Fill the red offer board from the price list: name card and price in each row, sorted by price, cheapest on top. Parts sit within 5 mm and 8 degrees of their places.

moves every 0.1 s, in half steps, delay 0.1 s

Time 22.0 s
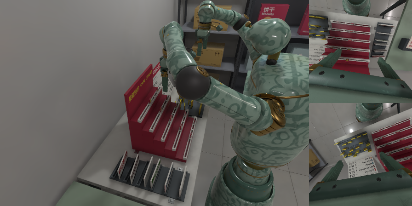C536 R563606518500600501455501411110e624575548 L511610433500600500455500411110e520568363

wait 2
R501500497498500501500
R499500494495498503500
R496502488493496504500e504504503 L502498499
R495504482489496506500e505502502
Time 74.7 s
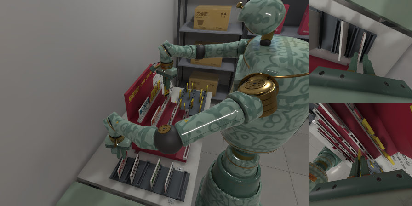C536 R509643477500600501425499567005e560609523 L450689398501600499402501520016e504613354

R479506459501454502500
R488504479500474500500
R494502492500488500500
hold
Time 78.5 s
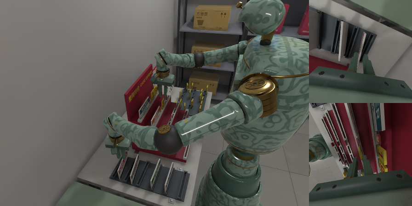C536 R504647469499600501408499538016e557615514 L450689398501600499402501521016e504613354

R544506592499568498500
R552532604499578498500
R553544606499580498500
R553546606500580500500
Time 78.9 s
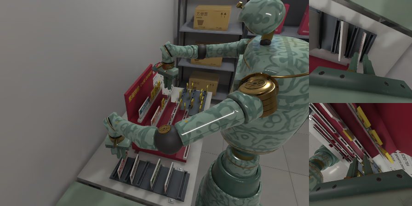C536 R513647487499600501434499575016e567611532 L450689398501600499402501521016e504613354

R553548606502580499500
R553548606501578497500
R552550604499578498500
R552548604500578500500e589520541
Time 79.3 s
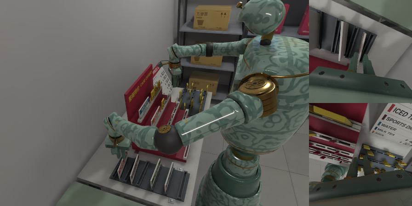C536 R524657510500600501488499599016e585614548 L450689398501600499402501521016e504613354

R552548604502578499500
R552548604502578499500
R552546604500578500500
R552546604500578500500
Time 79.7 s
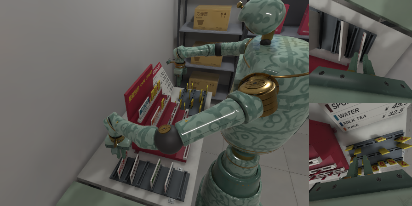C536 R536668533500600501545499589016e604617556 L450688398501600499402501521016e504613354

R551548602502576499500
R549548603502576499500
R549546603500578500500
R550544600500576500500
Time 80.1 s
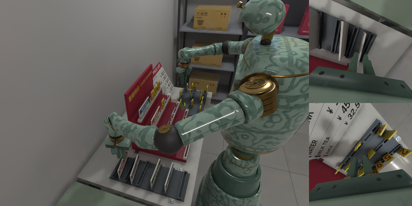C536 R547678555501600501587499549016e618616559 L450688398501600499402501521016e504613354

R547542593502570499500
R536534574503554501500
R523520546503534501500
R513508523502518499500
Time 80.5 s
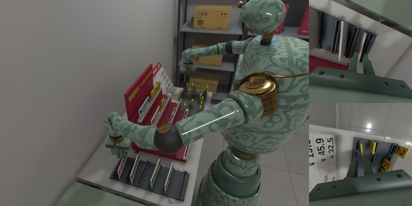C536 R556687575501600501600499500016e625616559 L450688398501600499402501521016e504613354

hold
R500500500
hold
hold
hold
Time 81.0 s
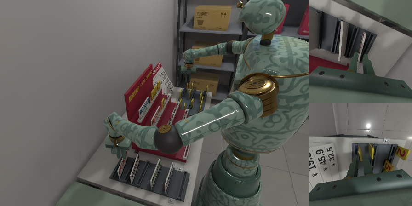C536 R558689578501600501600499492016e625616559 L450688398501600499402501521016e504613354

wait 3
R501514497500502500500
R501528497
R499536498
R499534498
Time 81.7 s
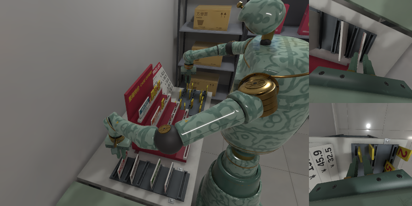C536 R558692577501600501600499492016e624617559 L450688398501600499402501521016e504613354

R502526499
R502516499
R500506500
R500502500501502502484
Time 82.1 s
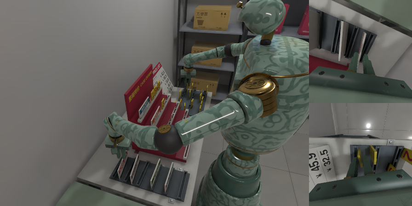C536 R558698577501600501600499492016e623620558 L450688398501600499402501521016e504613354

hold
R500500500500500500500
hold
R500498500
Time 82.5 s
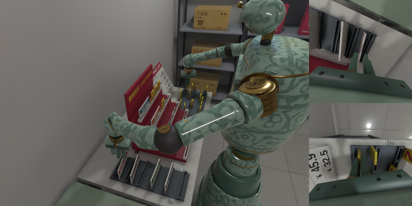C536 R558698577501600501600499491005e623620558 L450688398501600499402501521016e504613354

R502494499
R502484499
R499458498
R498434495500496500500
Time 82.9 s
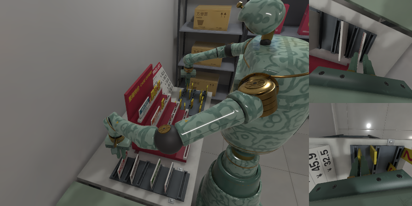C536 R558697577501600501600499491005e624619558 L450689398501600499402501521016e504613354

R489420476500480500500
R479418455498462501500
R465428428497440499500
R453440407499422498500
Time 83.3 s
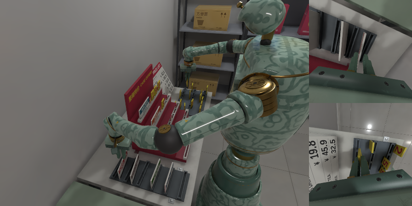C536 R555681572500600502600500505005e625614560 L450688398501600499402501521016e504613354

R448448396500414500500
R448450396500412500500
R450452395499412498500
R447452394499412498500
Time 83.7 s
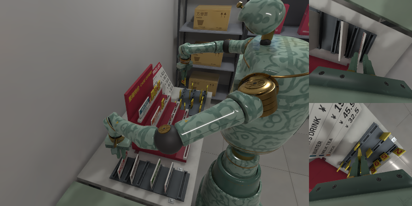C536 R544669552500600502578499562005e616614559 L450689398501600499402501521016e504613354

R447452394498412501500
R447452394498412501500
R450452395500412500500
R449452394500412500500
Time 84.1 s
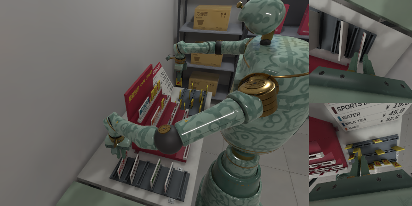C536 R533659529500600501523499597005e599614555 L450689398501600499402501521016e504613354

R447452394498412501500
R448454396498414501500
R450458395500412500500
R450466395500412500500
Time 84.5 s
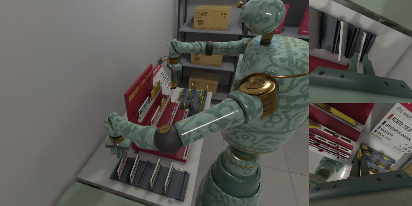C536 R521649506500600501458499591005e579611545 L450689398501600499402501521016e504613354

R451480397498416501500
R453492407498424501500e441504424
R467500432498444501500
R480502461499466503500
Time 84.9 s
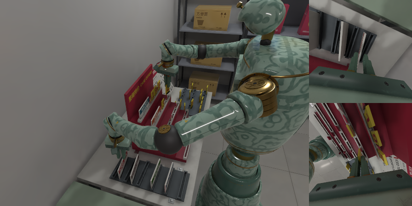C536 R510644484500600501413500548005e563610528 L450689398501600499402501521016e504613354

R493504484499484503500
hold
R502500499500500500500
hold
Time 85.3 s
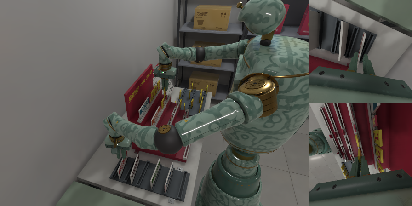C536 R508644479499600501406499533005e560612523 L450688398501600499402501521016e504613354

R500500500
R501508502
R503520501
R503534501
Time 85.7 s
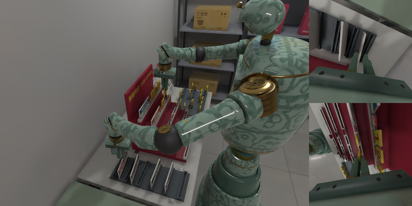C536 R507645479500600501406499533005e561612522 L450688398501600499402501521016e504613354

R502544499
R502540499
R500528500
R500522500
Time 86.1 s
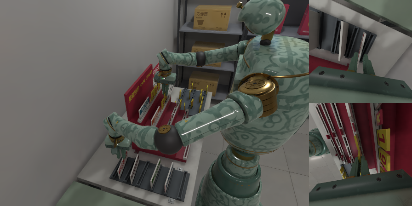C536 R508653479500600501406499533005e562619521 L450689398501600499402501521016e504613354

R502518499
R502514499
R502508499
hold
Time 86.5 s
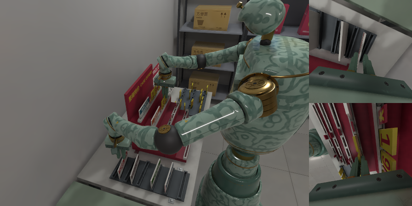C536 R508658479500600501406499533005e563622520 L450689398501600499402501521016e504613354

hold
hold
R500500500500500500511
hold
hold
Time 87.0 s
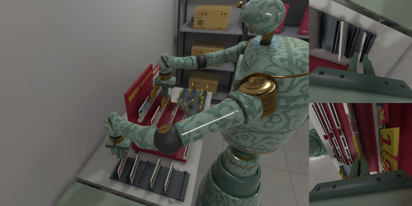C536 R508658479500600501406499534007e563623520 L450689398501600499402501521016e504613354

hold
R503494501
R503488501
R503472501500502500500
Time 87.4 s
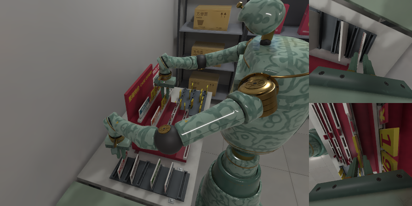C536 R508658479500600501406499533016e563622520 L450689398501600499402501521016e504613354

R503448503500506500500
R510440508500520500500
R522450519500540500500
R534474526500558500500
